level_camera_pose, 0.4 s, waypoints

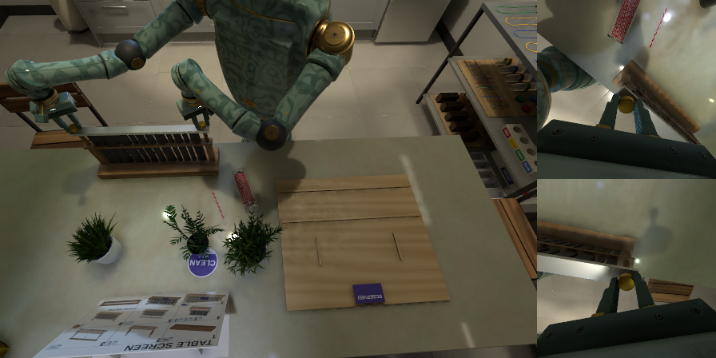R -658 748 605, 0 100 -1, -90 -1 -44, 26. L -216 748 625, 0 100 -1, -84 0 -54, 26. Base. Camera 1013, 2 88 48, 100 -2 0
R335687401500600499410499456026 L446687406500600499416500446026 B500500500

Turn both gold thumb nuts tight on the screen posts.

R336687401500600498411500455038 L446687406500600499416500446038
